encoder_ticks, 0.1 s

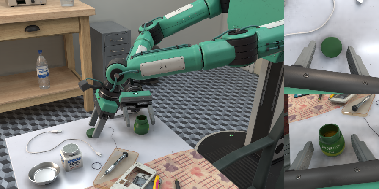R joints 66 19 -84 68 133 -24 109, 731 92 28, 27 89 -36, 96 -29 1, 74. L joints 83 -1 -102 28 90 -56 19, 880 51 24, 38 -9 -92, -20 -98 1, 60. Torso joints 531. Camera 1153 827 564, -45 -77 -45, -87 49 2
2794,2259,1087,2816,3558,1770,3293,74,2996,2040,889,2363,3075,1407,2270,60,531

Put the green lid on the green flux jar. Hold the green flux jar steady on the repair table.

2789,2237,1091,2790,3555,1769,3288,74,2986,2023,894,2328,3077,1411,2251,60,531
